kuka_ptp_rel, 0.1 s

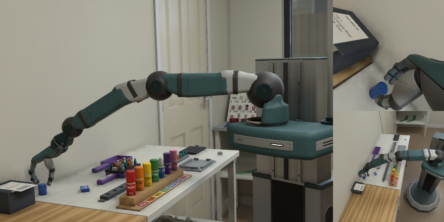R joints 58 80 39 20 0, 497 -666 49, 4 -6 -100, 53 -84 7, 38, tips 15 20 124, 21 73 126, 4 73 125. Torso joints 736. Base. Camera 1228 824 487, -67 -73 -12, -74 68 -4

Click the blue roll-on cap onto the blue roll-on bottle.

PTP_REL {A1 -0.04, A2 0.65, A3 -0.64, A4 -0.02, A5 0.03}
